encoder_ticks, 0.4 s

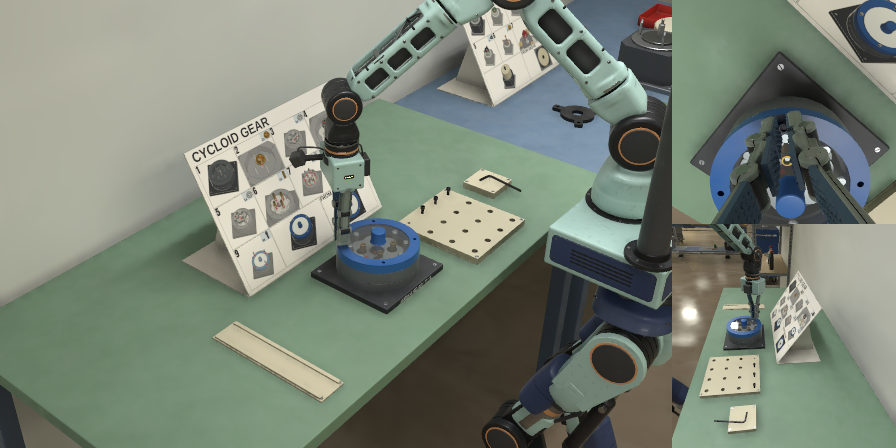R joints -24 40 20 94 -16 49 -6, 445 329 85, 0 0 -100, 84 -55 0, 8. Torso joints 375. Base. Camera -505 1442 1064, 55 -63 -55, -76 -65 0
1773,2499,2272,3120,1861,2607,1977,8,375,0,0,2048

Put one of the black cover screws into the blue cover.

1674,2483,2134,3125,1977,2586,2523,0,375,0,0,2048
